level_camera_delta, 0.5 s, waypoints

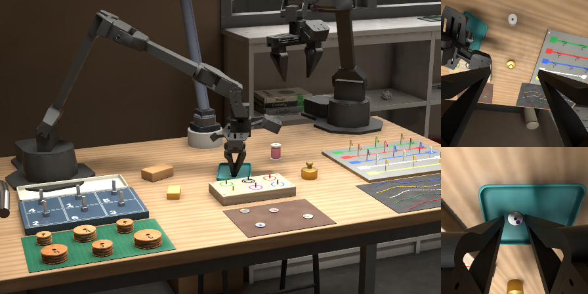R 29 595 1728, 0 100 0, 1 0 100, 28. L 184 366 1783, 4 100 0, 89 -3 45, 66. Camera 611, 0 29 96, 100 1 0

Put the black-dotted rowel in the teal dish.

R501494500500500500504 L500500500
